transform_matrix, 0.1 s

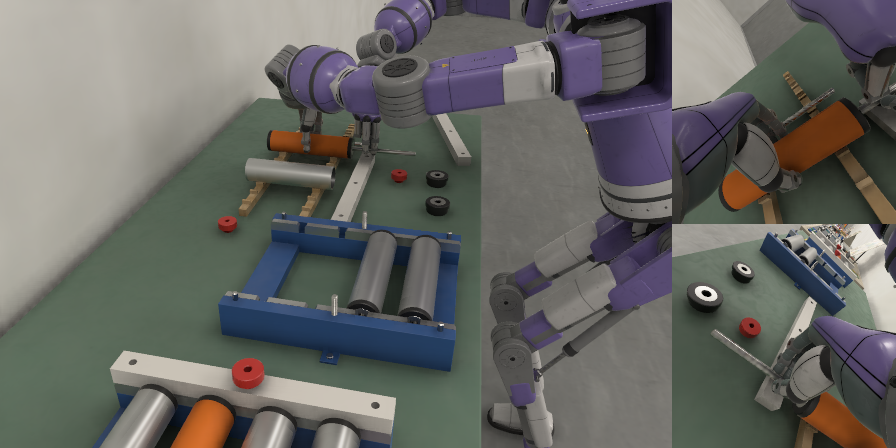R 470 -42 846, 4 0 -100, -5 100 0, 5, tips 16 38 124, 24 58 125, 6 57 124, -10 43 55. L 609 -44 846, 1 0 -100, 3 100 0, 42, tips 15 -18 125, 22 -74 125, 3 -74 125, -13 -74 121. Base. Camera 303 1131 1345, 18 -84 -51, -98 -21 1
right matrix: -0.998 -0.046 0.044 0.470 -0.046 0.999 -0.001 -0.042 -0.044 -0.003 -0.999 0.846; gripper: 0.005; thumb: 0.016 0.038 0.124; index: 0.024 0.058 0.125; middle: 0.006 0.057 0.124; ring: -0.010 0.043 0.055
left matrix: -0.999 0.032 0.006 0.609 0.032 0.999 -0.003 -0.044 -0.006 -0.003 -1.000 0.846; gripper: 0.042; thumb: 0.015 -0.018 0.125; index: 0.022 -0.074 0.125; middle: 0.003 -0.074 0.125; ring: -0.013 -0.074 0.121
base: 0.000 0.000 0.000

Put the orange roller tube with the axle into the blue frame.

right matrix: -0.998 -0.045 0.047 0.486 -0.045 0.999 -0.002 -0.042 -0.047 -0.004 -0.999 0.847; gripper: 0.000; thumb: 0.017 0.050 0.120; index: 0.023 0.052 0.122; middle: 0.006 0.051 0.122
left matrix: -0.999 0.032 0.006 0.609 0.032 0.999 -0.004 -0.044 -0.006 -0.004 -1.000 0.846; gripper: 0.027; thumb: 0.015 -0.042 0.120; index: 0.021 -0.062 0.123; middle: 0.004 -0.068 0.123; ring: -0.012 -0.071 0.120
